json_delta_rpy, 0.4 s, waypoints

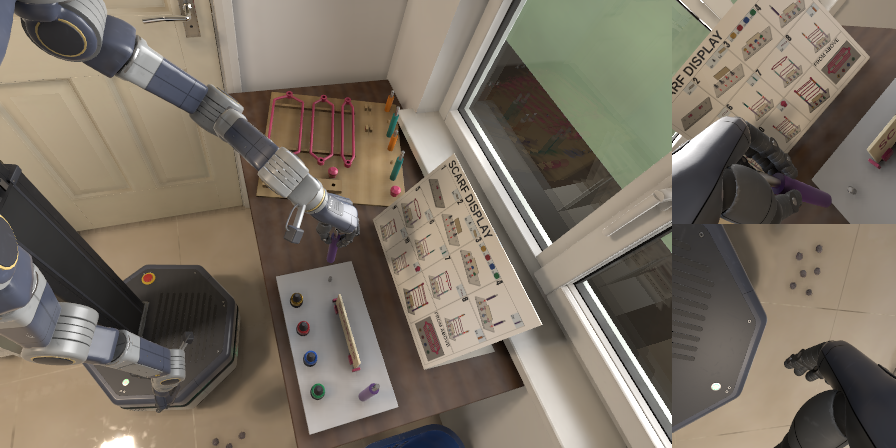R 66 -224 464, -81 12 -58, 50 -38 -78, 96, tips 15 -12 123, 21 106 124, 4 106 125, -13 107 122, -28 104 102. L 544 -7 921, 1 2 -100, -100 9 -1, 11, tips 15 -33 124, 21 -58 126, 4 -61 125, -12 -53 121, -28 -55 110. Base. Camera 439 -406 1656, 13 51 -85, 99 -5 12

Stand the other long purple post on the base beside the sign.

{"right": {"position": {"x": 0.1, "y": -0.3, "z": -0.2}, "thumb": {"thumb_x": 0.0, "thumb_y": 0.1, "thumb_z": 0.0}}, "left": {"position": {"x": 2.2, "y": -31.5, "z": -27.2}, "rotation": {"roll": -0.4, "pitch": 0.0, "yaw": -2.2}, "grip": 0.00, "thumb": {"thumb_x": 1.3, "thumb_y": -13.1, "thumb_z": -4.0}, "index": {"index_x": -1.1, "index_y": 7.8, "index_z": -2.8}, "middle": {"middle_x": 0.4, "middle_y": 6.7, "middle_z": -2.8}, "ring": {"ring_x": 0.0, "ring_y": -0.6, "ring_z": 0.0}, "little": {"little_x": -0.1, "little_y": -0.3, "little_z": 0.0}}}
